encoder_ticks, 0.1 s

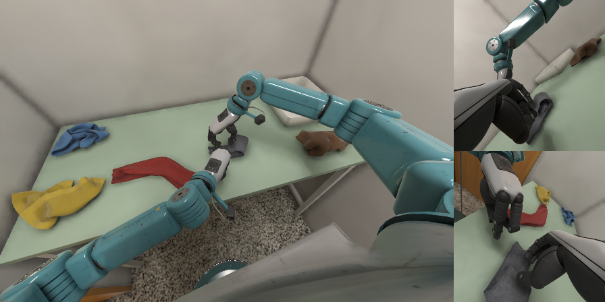R joints 71 42 -65 93 85 -71 -33, 515 -166 861, -3 -14 -99, 22 96 -14, 29, tips 15 25 124, 21 68 125, 4 68 125. L joints 46 12 -78 112 -14 -57 56, 432 -137 861, 41 -35 -84, -64 55 -54, 0, tips 21 -44 80, 17 -47 124, 6 -44 75. Torso joints 259. Base. Head -22 52. Camera 157 -28 1306, 57 -23 -79, -38 -93 0
2857,2525,1306,3105,3014,1240,1668,29,15,25,124,21,68,125,4,68,125,2571,2180,1161,3318,1888,1395,2682,0,21,-44,80,17,-47,124,6,-44,75,259,0,0,2048,1797,2640

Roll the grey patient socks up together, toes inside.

2826,2570,1347,3127,3065,1282,1633,28,16,24,124,21,69,125,4,69,126,2571,2180,1161,3318,1888,1394,2682,0,21,-44,80,17,-47,124,6,-44,75,259,0,0,2048,1799,2640
